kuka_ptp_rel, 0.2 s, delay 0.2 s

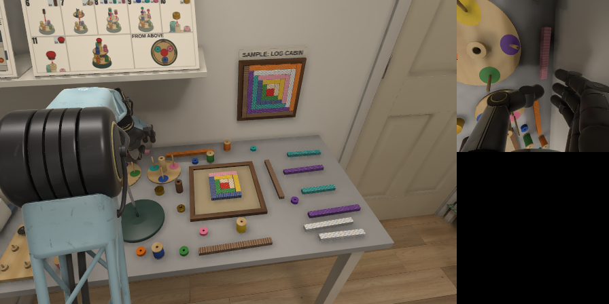R joints -18 24 13 93 -19 43 27, 760 338 58, 40 8 -91, 89 22 41, 19, tips 0 9 162, 30 51 178, 0 50 178, -30 50 178. Torso joints 141. Camera 92 -165 679, 75 19 -63, 25 -97 1

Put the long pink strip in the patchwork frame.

PTP_REL {A1 0.10, A2 0.07, A3 0.07, A4 0.24, A5 -0.03, A6 -0.46, A7 -0.51}
GRIP(18.3)
